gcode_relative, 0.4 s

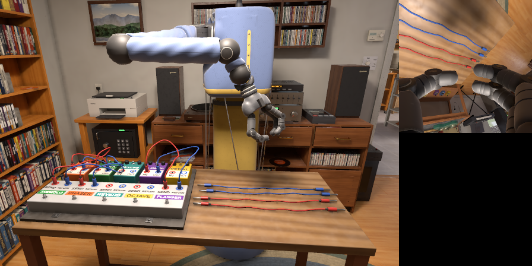R 661 114 222, 17 48 -86, -53 78 33, 23, tips 0 -24 159, 15 22 160, -15 22 160. Base. Camera 1542 -36 537, -94 -13 -33, -13 99 -1

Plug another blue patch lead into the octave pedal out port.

G91 G1 X-2.3 Y103.3 Z-19.5 A-9.3 B-6.2 C18.1 S22.7
